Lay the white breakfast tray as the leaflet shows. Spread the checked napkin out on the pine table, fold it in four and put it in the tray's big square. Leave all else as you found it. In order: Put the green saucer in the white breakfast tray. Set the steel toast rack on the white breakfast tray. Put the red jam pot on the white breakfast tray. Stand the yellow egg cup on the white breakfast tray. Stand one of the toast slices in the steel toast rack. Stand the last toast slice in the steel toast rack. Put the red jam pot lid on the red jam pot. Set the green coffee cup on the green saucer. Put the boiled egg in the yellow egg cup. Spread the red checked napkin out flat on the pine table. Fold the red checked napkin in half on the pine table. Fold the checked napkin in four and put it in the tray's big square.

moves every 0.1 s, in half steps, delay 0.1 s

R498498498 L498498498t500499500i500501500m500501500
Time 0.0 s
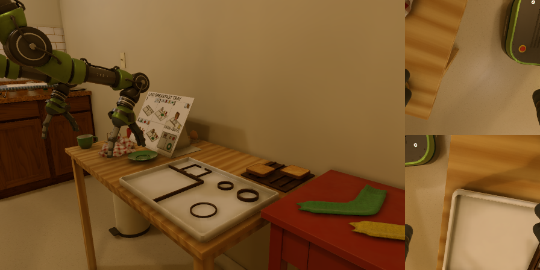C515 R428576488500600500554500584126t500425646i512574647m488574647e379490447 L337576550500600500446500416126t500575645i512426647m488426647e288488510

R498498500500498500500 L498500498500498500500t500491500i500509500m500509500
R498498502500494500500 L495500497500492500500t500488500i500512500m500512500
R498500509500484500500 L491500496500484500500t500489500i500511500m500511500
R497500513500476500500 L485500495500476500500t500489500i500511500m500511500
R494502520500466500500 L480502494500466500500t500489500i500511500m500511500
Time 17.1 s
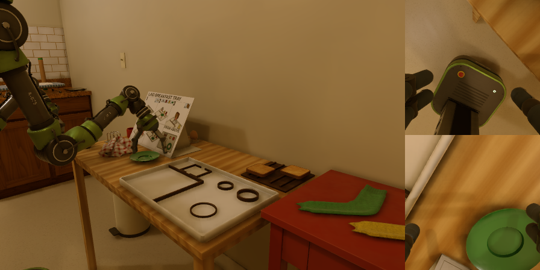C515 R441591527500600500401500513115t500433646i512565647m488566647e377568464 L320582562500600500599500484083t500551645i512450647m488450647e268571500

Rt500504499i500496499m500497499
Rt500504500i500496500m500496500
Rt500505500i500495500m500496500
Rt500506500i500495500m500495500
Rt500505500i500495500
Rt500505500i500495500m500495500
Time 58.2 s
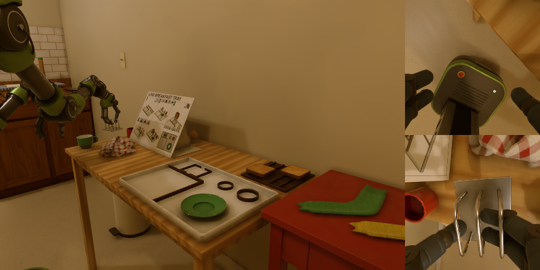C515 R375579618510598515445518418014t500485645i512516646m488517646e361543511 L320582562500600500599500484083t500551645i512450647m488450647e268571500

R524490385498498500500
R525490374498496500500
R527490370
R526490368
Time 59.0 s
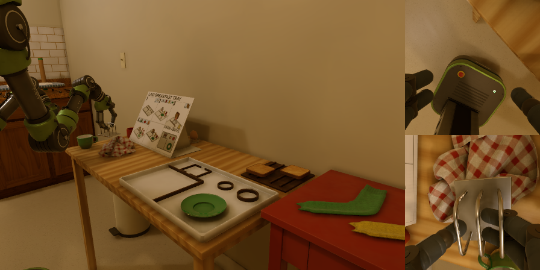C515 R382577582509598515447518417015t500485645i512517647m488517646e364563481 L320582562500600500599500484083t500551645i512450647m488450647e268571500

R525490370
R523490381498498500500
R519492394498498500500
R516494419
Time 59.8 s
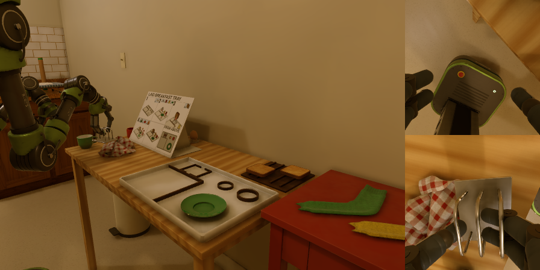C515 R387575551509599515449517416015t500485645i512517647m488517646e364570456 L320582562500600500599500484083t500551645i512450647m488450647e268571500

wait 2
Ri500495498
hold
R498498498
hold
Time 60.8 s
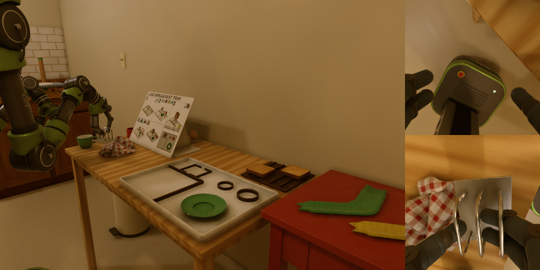C515 R388575550509599514449517416014t500485645i512516646m488517646e364570456 L320582562500600500599500484083t500551645i512450647m488450647e268571500

B518471481
B523462475
B527454470
B531448467
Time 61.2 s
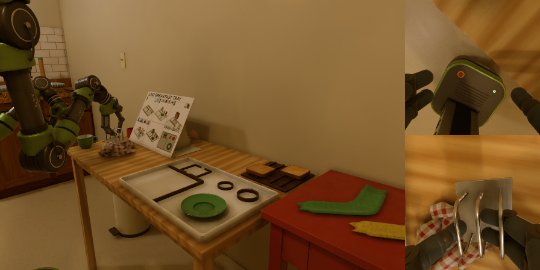C515 R405575546510599514445517418014t500485645i512516646m488516646e377570452 L338582561500600500598500479083t500551645i512450647m488450647e283571502

B533444464
B534442462
B534441461
B534442462
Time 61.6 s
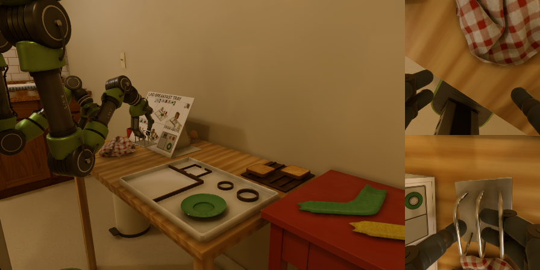C515 R440576533511599513437517424014t500485645i512516646m488516646e403570443 L376582555500600500595500469083t500551645i512450647m488450647e314571502

B532445465
B529451468
B525457472
Ri500497500 B521465477
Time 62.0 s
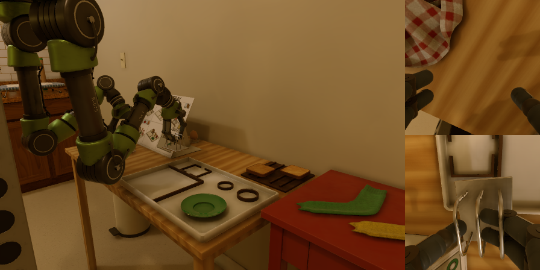C515 R475576517512599512429517431014t500485645i512516646m488516646e427570431 L413582545499600500592500460083t500551645i512450647m488450647e346571499

B516474483
B510485489
hold
hold
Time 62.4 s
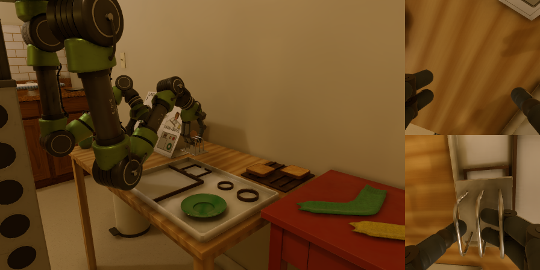C515 R491576507512599511426517435014t500485645i512517647m488516646e439570424 L431582539499600500589501455083t500551645i512450647m488450647e362571496

hold
hold
hold
hold
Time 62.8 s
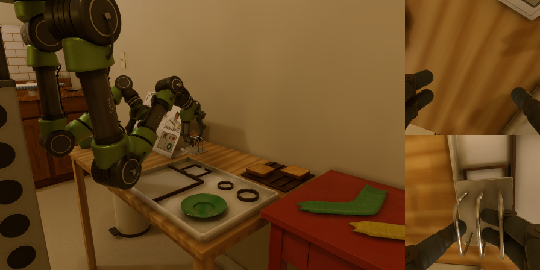C515 R490575508513599511426517435014t500485645i512517647m488516646e439570425 L430582539500600500589500455083t500551645i512450647m488450647e361571496

hold
hold
hold
R498510498
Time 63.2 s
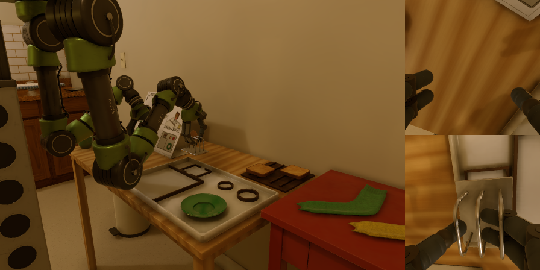C515 R491575507513599511426517435014t500485645i512517647m488516646e439570425 L431582539500600500589500455083t500551645i512450647m488450647e362571496

R499524496
R499546494
R497560495
R497568495502500500500
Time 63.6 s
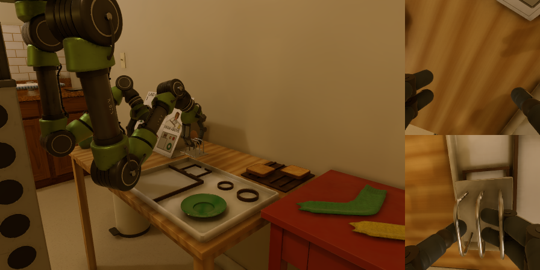C515 R491579507513599511426517435014t500485645i512517647m488516646e439571423 L431582539500600500589500455083t500551645i512450647m488450647e362571496

R497566496
R497550496
R497534496
R498516498
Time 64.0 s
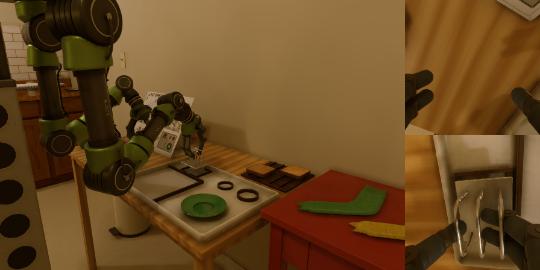C515 R491589507513599511426517435014t500485645i512517647m488516646e436571417 L431582539500600500589500455083t500551645i512450647m488450647e362571496

hold
hold
R500498498
hold
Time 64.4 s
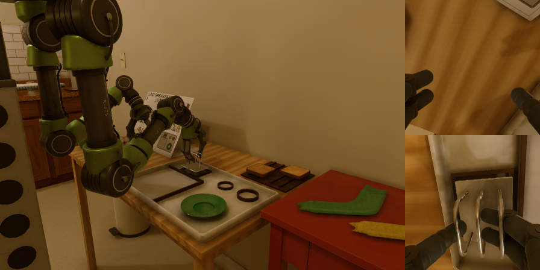C515 R491592507513598512426517435014t500485645i512517647m488516646e435571416 L431582539500600500589500455083t500551645i512450647m488450647e362571496

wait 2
R500498500494500499500
R502500502489500498500
R503502504484502499500
R503502505484502499500
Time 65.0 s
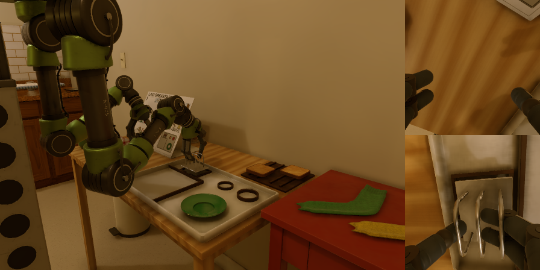C515 R491592507513599509426516435014t500485645i512517647m488516646e436571417 L431582539500600500589500455083t500551645i512450647m488450647e362571496

R501504504
R500508500
R500510498i500495498
R500510498
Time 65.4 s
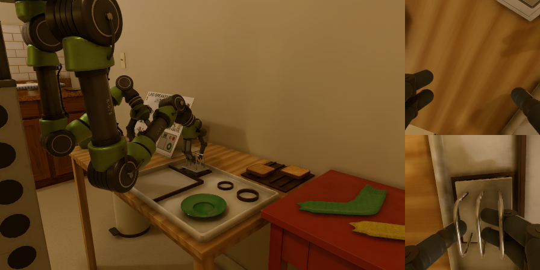C515 R491593507513599502425511435014t500485645i512517647m488516646e438571421 L431582539500600500589500455083t500551645i512450647m488450647e362571496

R498508502
R497502507
R498500509
R498498509
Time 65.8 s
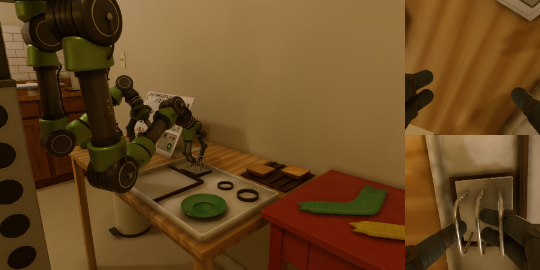C515 R491595507513599502425511435014t500485645i512516646m488516646e437571421 L431582539500600500589500455083t500551645i512450647m488450647e362571496

R499500504504500499500i500497500
R498502498508500498500
R497504495512500500500
R496504493514500499500
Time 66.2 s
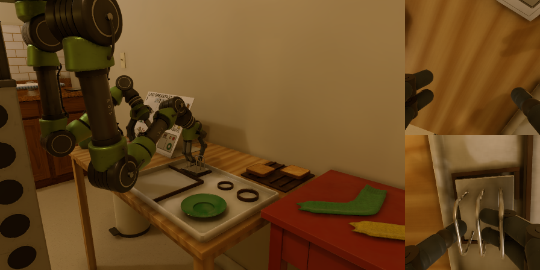C515 R491595509514599503425513435013t500485645i512516646m488516646e437571421 L431582539500600500589500455083t500551645i512450647m488450647e362571496

R498504492514500499500
R498506492512500500500
R499504494510500498500
hold
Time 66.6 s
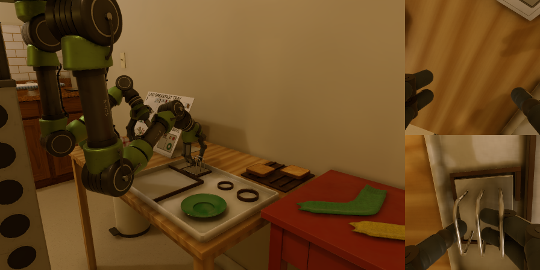C515 R491596508514598511425518436013t500485645i512516646m488516646e435571416 L431582539500600500589500455083t500551645i512450647m488450647e362571496

hold
hold
hold
Rt500502499i500498499m500498499 L493498507500496500500
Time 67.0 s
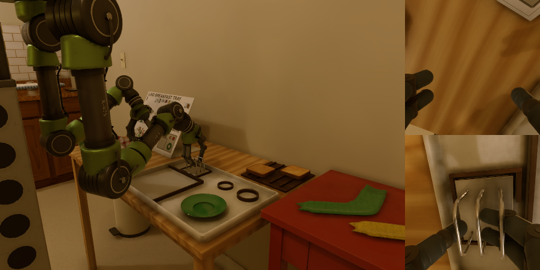C515 R491597508515598513426520436013t500486645i512516646m488516646e435571414 L431582539500600500589500455083t500551645i512450647m488450647e362571496

Rt500499500i500499500m500499500 L487496517500490500500
R498500498t500498500i500502500m500502500 L476492531500480500500
R497500496t500497500i500503500m500503500 L465490548500472500500
R495500495t500497500i500504500m500505500 L454488564500464500500
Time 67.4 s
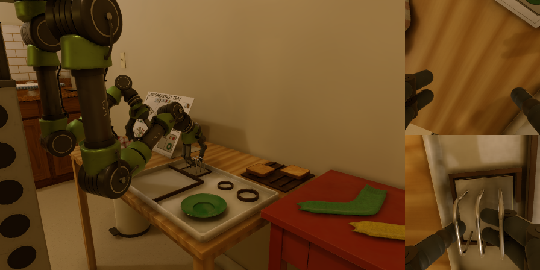C515 R491597508515598513426520436016t500484645i512517647m488517646e435571414 L429581542500600499592500461083t500551645i512450647m488450647e362571496

R493498493t500491500i500508500m500508500 L445486579500458500500
R493494493t500484500i500515500m500516500 L438484586502452500500
R493486493t500477500i500522500m500522500 L433482591502450502500
R494472493t500474500i500526500m500526500 L430482596502450502500
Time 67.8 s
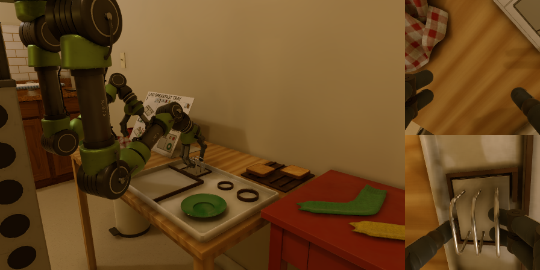C515 R490597507515598513426520436033t500475645i512525647m488525646e434571414 L422580553500600499598499479083t500551645i512450647m488450647e363571498

R495460495t500473500i500528500m500528500 L427480603500450502500
R499448496502502502500t500478500i500522500m500521500 L426480607500452500500
R502444498503506505500 L423480612502454500500
R505448497508512511500 L421480614502458502500
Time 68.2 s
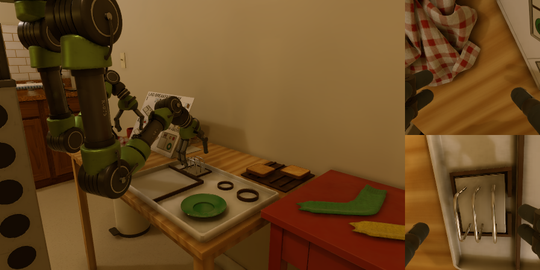C515 R490590506515598514425520437100t500441646i512559647m488558647e435571414 L409577572500600499599500510083t500551645i512450647m488450647e366571504

R507458496513518516500 L420480616502462502500
R509472494519524521500m500501500 L420480618500466502500
R511482494521528524500 L420482618500472502500
R513488493524532528500 L422484620502478502500
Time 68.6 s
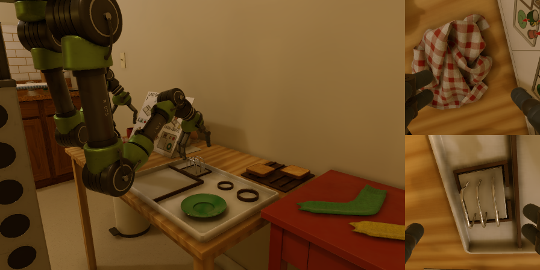C515 R491584506508598520418518446106t500438646i512562647m488561647e436571417 L397574591500600499595500531083t500551645i512450647m488450647e368570516

R513492493524534528500 L427488623502484502500
R513494493524534528500 L434494626502490500500
R515494493524534528500 L442500626502494500500
R515494493524534528500 L457512627502500500500
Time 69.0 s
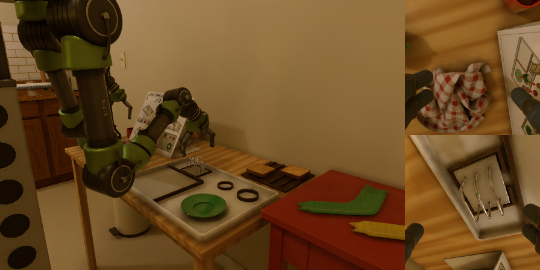C515 R492583506499595531408511462107t500438646i512562647m488561647e436571416 L387572608500600499592500539083t500551645i512450647m488450647e366565531

R515492493524534530500 L477526625502504502500
R514492491524534528500 L502544618502508502500
R516492491526534527500 L524558609502512502500
R520490490526534527500 L539564592502514500500
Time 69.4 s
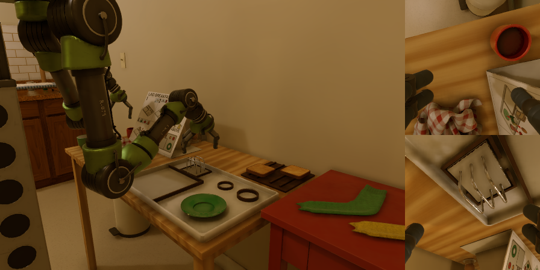C515 R494582505492589544402500481107t500438646i512562647m488561647e436571415 L382576629500600499593500538083t500551645i512450647m488450647e365559546

R522488489526536527500 L548564576502514500500
R524486489524536526500 L544552554
R524486489524536526500 L536538536504508499500
R524488489524536526500 L522522518
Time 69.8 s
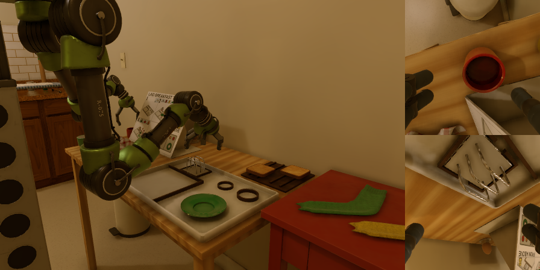C515 R498580504489579560401485501107t500438646i512562647m488561647e435571414 L389587644500600499595500531083t500551645i512450647m488450647e367553555

R524488489524536526500
R524488489524536526500
R525486491524536526500
R527486490526536525500 L500498498500500500500
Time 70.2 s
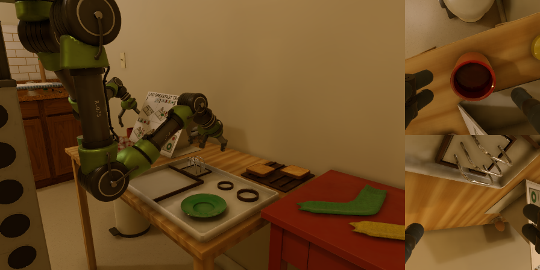C515 R502578503492569572406470518107t500438646i512562647m488561647e434571413 L392589645500600500596500529083t500551645i512450647m488450647e368552556

R526486489526536525500
R528488486524536526500
R529488482524536526500
R531488481524536526500
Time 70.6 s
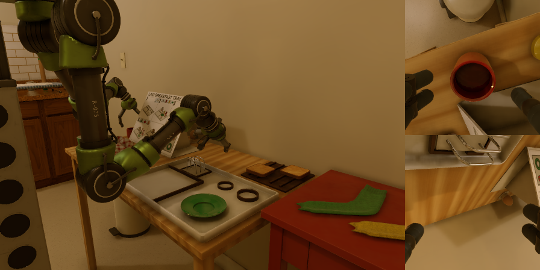C515 R507575502498558582416454530107t500438646i512562647m488561647e432571412 L391589645500600500596500529083t500551645i512450647m488450647e368552556

R531488479524538526500
R532486479524538526500
R532486479524538526500
R534486479523538524500
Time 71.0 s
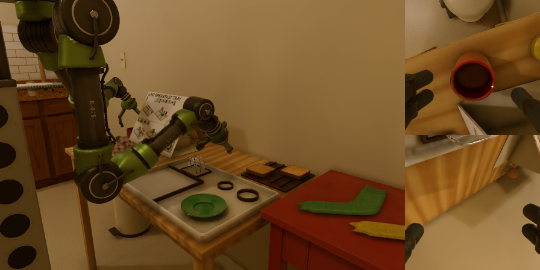C515 R512573499509547588431439539107t500438646i512562647m488561647e431571411 L391589645500600500596500529083t500551645i512450647m488450647e368552556

R532488479523536524500
R532488479523538524500
R532488479524538526500
R534488477524538526500
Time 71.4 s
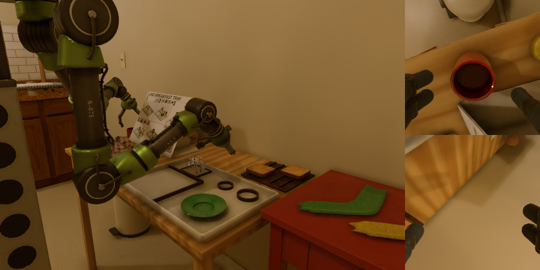C515 R517571496522537590449425543107t500438646i512562647m488561647e430571410 L391589645500600500596500529083t500551645i512450647m488450647e368552556

R534488475524538526500
R533490473523538524500
R532492469523538524500
R532492469523538524500
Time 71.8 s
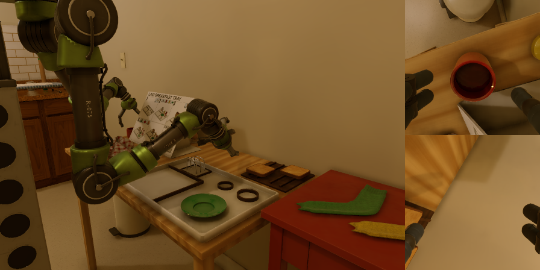C515 R523569493536529589469414541107t500438646i512562647m488561647e429571410 L391589645500600500596500529083t500551645i512450647m488450647e368552556

R534492467521538524500
R534492467521538524500
R534492467521538524500
R534492468523538524500
